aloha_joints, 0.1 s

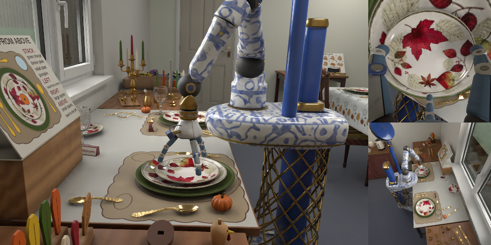R joints -78 43 -32 123 -130 -28 -104, 301 287 56, 0 0 -100, 35 -94 0, 142, tips 0 -91 142, 79 46 142, -79 46 142. Torso joints 557. Base. Camera 319 1305 457, 0 -97 -25, -100 0 2
[-1.354, 0.748, -0.559, 2.148, -2.269, -0.489, -1.819, 1.00, 0.000, -0.091, 0.142, 0.079, 0.046, 0.142, -0.079, 0.046, 0.142, 0.557, 0.000, 0.000, 0.000]

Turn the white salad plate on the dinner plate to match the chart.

[-1.347, 0.776, -0.549, 2.145, -2.220, -0.476, -1.764, 1.00, 0.000, -0.091, 0.142, 0.079, 0.046, 0.143, -0.079, 0.046, 0.142, 0.557, 0.000, 0.000, 0.000]
